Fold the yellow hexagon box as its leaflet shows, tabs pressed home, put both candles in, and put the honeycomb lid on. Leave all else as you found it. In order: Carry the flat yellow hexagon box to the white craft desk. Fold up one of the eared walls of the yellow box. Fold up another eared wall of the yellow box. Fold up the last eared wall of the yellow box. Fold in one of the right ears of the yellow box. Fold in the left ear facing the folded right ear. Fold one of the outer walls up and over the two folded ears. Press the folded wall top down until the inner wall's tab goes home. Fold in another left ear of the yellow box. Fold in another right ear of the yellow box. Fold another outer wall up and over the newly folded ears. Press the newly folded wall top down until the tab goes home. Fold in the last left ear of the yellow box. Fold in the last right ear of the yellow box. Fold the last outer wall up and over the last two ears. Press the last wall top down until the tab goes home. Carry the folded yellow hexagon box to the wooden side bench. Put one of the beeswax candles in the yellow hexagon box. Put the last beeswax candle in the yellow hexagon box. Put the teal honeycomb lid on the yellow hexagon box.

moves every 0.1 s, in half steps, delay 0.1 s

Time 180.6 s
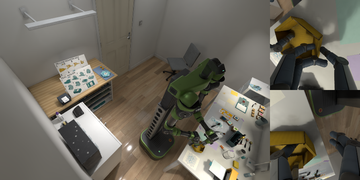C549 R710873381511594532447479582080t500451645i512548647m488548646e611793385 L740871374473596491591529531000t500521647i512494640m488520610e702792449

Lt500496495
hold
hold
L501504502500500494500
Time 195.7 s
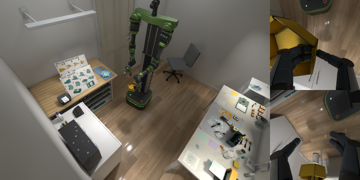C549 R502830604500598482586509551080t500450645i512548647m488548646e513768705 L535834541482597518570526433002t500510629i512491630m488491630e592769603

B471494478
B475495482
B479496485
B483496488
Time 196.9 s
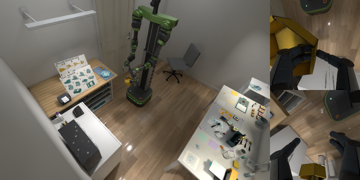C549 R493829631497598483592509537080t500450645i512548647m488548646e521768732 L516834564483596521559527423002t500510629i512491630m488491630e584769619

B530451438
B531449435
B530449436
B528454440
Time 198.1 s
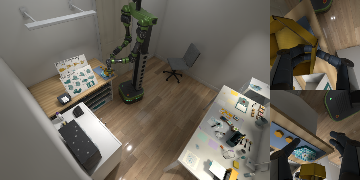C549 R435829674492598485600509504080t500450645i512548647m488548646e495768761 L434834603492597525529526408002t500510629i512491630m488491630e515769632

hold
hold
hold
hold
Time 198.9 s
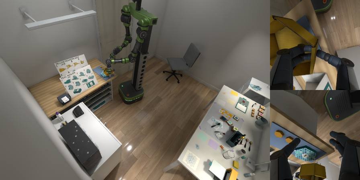C549 R435830674492598484600509503080t500450645i512548647m488548646e495768761 L434834603492597525529526408002t500510629i512491630m488491630e515769632

B502498497
B507490485
B514479469
B520468454
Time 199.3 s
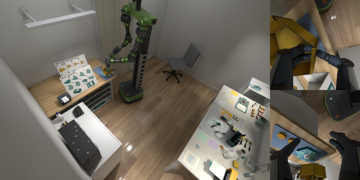C549 R432829678491598485600509500080t500450645i512548647m488548646e495768762 L428834607493596525526526407002t500510629i512491630m488491630e511769633

B525460443
B527456436
B528455435
L506498500 B526458439
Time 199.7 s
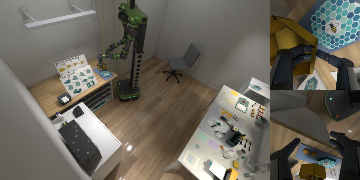C549 R410830707489598486598508483080t500450645i512548647m488548646e489768776 L394834638498597526509526404002t500510629i512491630m488491630e484769646

B522464447
B516474460
B509485477
hold
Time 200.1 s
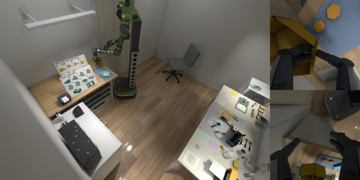C549 R399830733487598488595508469080t500450645i512548647m488548646e486768791 L373834667502597525495525403002t500510629i512491630m488491630e461769664

hold
hold
hold
hold
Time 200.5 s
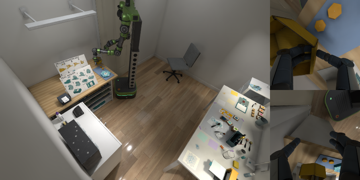C549 R400829732487598488594509468080t500450645i512548647m488548646e486768792 L374834666501597526495526404002t500510629i512491630m488491630e460769665

hold
hold
hold
hold
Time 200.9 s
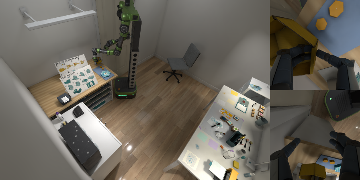C549 R399830733487598488594508468080t500450645i512548647m488548646e486768792 L373834667502597526495526403002t500510629i512491630m488491630e459769665

hold
hold
hold
L494502505498500501500
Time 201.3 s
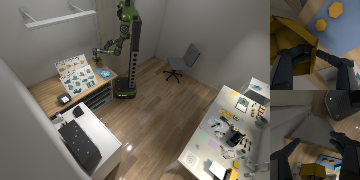C549 R399830733487598488594509468080t500450645i512548647m488548646e486768792 L373834666501597526495526404002t500510629i512491630m488491630e459769665

L487506509497500500500
L476512512496500501500
L469518516493500501500
L462526517491500502500
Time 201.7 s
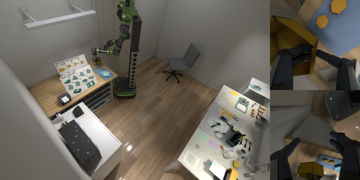C549 R399830733487598488594509468080t500450645i512548647m488548646e486768792 L370836668501597524495524403002t500510629i512491630m488491630e457768666

L460534518491498502500
L463538518491498502500
L469540516491500502500
L478540511
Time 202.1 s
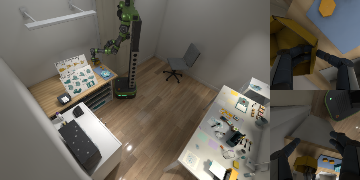C549 R399830733487598488594509468080t500450645i512548647m488548646e486768792 L363842671501598519495519402002t500510629i512491630m488491630e448765668

L485540507
L493536504498500501500
L498530501
L503522500
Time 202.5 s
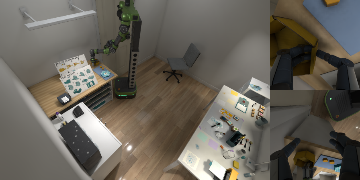C549 R399830733487598488594509468080t500450645i512548647m488548646e486768792 L360849672500599517495517402002t500510629i512491630m488491630e442762669

L503516500
L502510499
L500508500
L502504499
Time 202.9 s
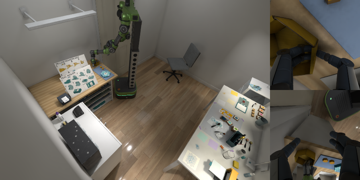C549 R399830733487598488594509468080t500450645i512548647m488548646e486768792 L360852672500599516495516401002t500510629i512491630m488491630e440762670

hold
hold
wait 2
Lt500497498i500502499m500502499
Lt500500501i500501500m500501500
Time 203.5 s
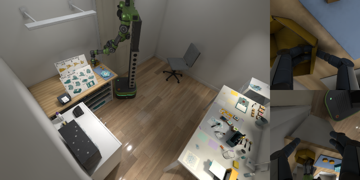C549 R399830733487598488594509468080t500450645i512548647m488548646e486768792 L360853672500599516495516401002t500510629i512491630m488491630e440761670

L503500500t500502500i500499500m500499500
Lt500503500i500497500m500497500
Lt500504499i500496500m500496500
Lt500507500i500493500m500493500
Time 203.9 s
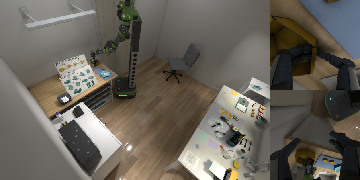C549 R399830733487598488594509468080t500450645i512548647m488548646e486768792 L360853672500599516495516401007t500513629i512489630m488489630e440761670

hold
hold
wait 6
L502494499
L502486499
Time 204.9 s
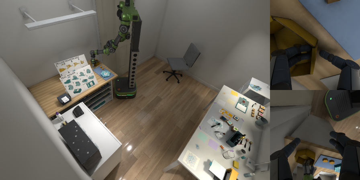C549 R399830733487598488594509468080t500450645i512548647m488548646e486768792 L360853672500599516495516401020t500519629i512483630m488482630e440761670

L503474500
L501464502
L501456502
L503450500
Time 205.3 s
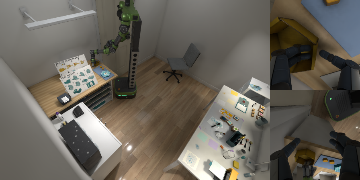C549 R399830733487598488594509468080t500450645i512548647m488548646e486768792 L360849672500599516495516401020t500519629i512483630m488482630e442762670

L509448498
L516448497498504501500
L530452495496510501500
L546458492494516500500
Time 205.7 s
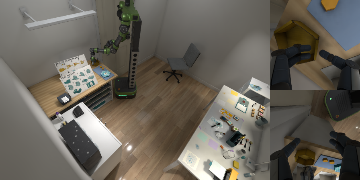C549 R399830733487598488594509468080t500450645i512548647m488548646e486768792 L361840672500599516494516401020t500519629i512483630m488482630e446764669

L556464489492518499500
L559472489492518499500
L548482491493516501500
L529492494
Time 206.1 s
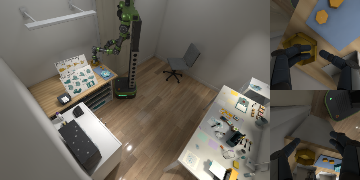C549 R399830733487598488594509468080t500450645i512548647m488548646e486768792 L369834670501599512484512402020t500519629i512483630m488482630e457768668

hold
hold
hold
Lt500502503i500497503m500498503
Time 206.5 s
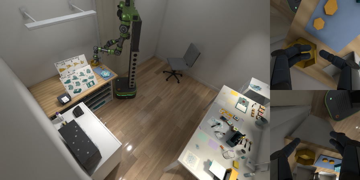C549 R399830733487598488594509468080t500450645i512548647m488548646e486768792 L373833670501600510480510403020t500519629i512483630m488482630e461769668

L503498500t500515512i500486512m500486512
Lt500535518i500466518m500466518
Lt500547513i500457513m500457513
Lt500539504i500463505m500463505
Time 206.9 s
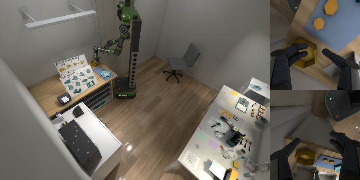C549 R399830733487598488594509468080t500450645i512548647m488548646e486768792 L373833670501600510480510402050t500534642i512468643m488468643e461769668

hold
Lt500510498i500487498m500486498
hold
hold
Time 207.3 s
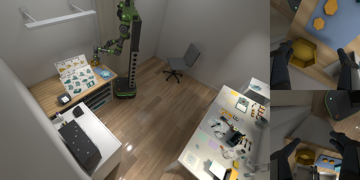C549 R399830733487598488594509468080t500450645i512548647m488548646e486768792 L373833670501600510480510402126t500573646i512431648m488430648e461769668

L510498499500502500500t500491500i500508500m500509500
L516500497t500488500i500511500m500512500
L521500497500504500500t500489500i500511500m500511500
L523500496498506501500t500489499i500510499m500510499
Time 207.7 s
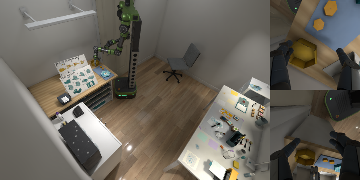C549 R399830733487598488594509468080t500450645i512548647m488548646e486768792 L374833670501600510479510403116t500567646i512435647m488435647e462770667

L527502495497506500500t500489499i500510499m500510499
L530502495497506500500t500489500i500510500m500511500
L533504495497506500500t500488500i500511500m500512500
L533506495497508500500t500487500i500512500m500512500
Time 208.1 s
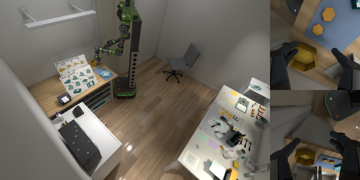C549 R399830733487598488594509468080t500450645i512548647m488548646e486768792 L378833669502600509476509403090t500554645i512447647m488447646e466770667

L533508495497508500500t500498500i500501500m500501500
L530510495497506500500t500494500i500504500m500504500
L527510495498506501500t500499500i500501500m500501500
L523510496t500494500i500505500m500505500
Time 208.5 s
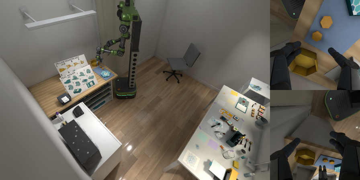C549 R399830733487598488594509468080t500450645i512548647m488548646e486768792 L384835668502600507472507404073t500545646i512455647m488455647e472771666

L519510497498504501500t500498500i500503500m500503500
L514510498t500497500
L511510498t500493499i500506499m500506499
L511510498499502498500t500501500i500501500m500501500
